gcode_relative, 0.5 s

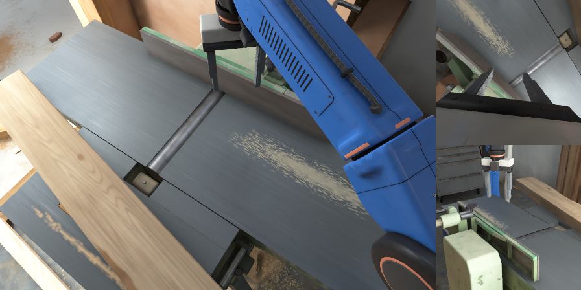R 936 -389 981, 0 0 -100, 78 63 0, 84. Camera 696 -12 1486, 32 -38 -87, -83 -56 -6

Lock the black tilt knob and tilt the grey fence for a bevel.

G91 G1 X-17.6 Y-89.8 Z4.7 A0.2 B0.0 C-15.6 S84.0
